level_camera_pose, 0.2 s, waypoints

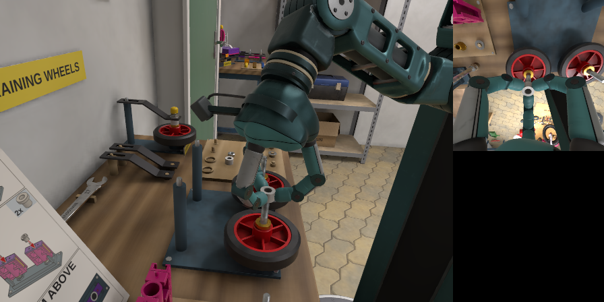R 65 229 329, 0 100 0, 63 0 77, 15, tips 0 -17 135, 13 8 136, -14 8 135. Base. Camera 329, 2 43 90, 100 -4 0
R516557332500600500563500577015t500500500i500500500m500500500 B500500500

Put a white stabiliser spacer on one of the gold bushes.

R516559332500600500564500577001t500503498i496496497m504496497
